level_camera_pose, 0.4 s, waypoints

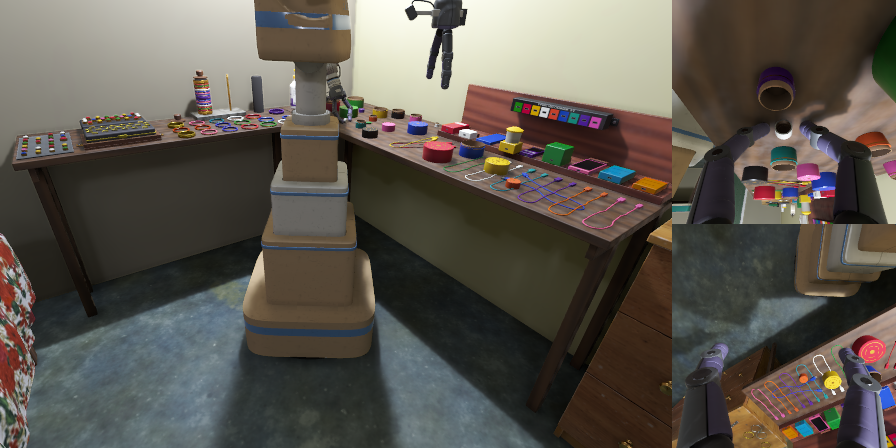R 229 108 876, 0 100 0, 1 0 100, 126, tips 0 -74 146, 0 74 147. L 53 394 1667, 33 88 -33, 70 0 71, 34, tips 0 26 145, 0 -24 146. Base. Camera 1142, 1 49 87, 100 -3 0
R557527469500600500501500600126t500500500i500500500 L513599667533588467570500571034t500500500i500500500 B500500500

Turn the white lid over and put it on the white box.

L513598666509599491571500571032i500502500
